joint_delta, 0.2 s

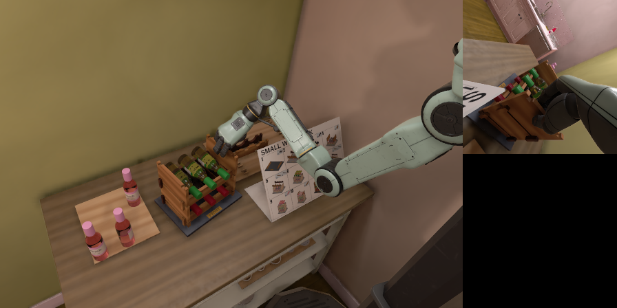R joints -21 21 95 43 -97 -91, 542 330 221, 29 22 -93, -48 88 6, 6, tips 19 44 149, 31 69 150, 9 69 150, -14 52 68. Torso joints 833. Base. Camera -248 585 1012, 67 -24 -70, -29 -96 6

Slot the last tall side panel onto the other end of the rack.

R500501498499500499501t500499500i500501500m500501500r500500500 B500500500
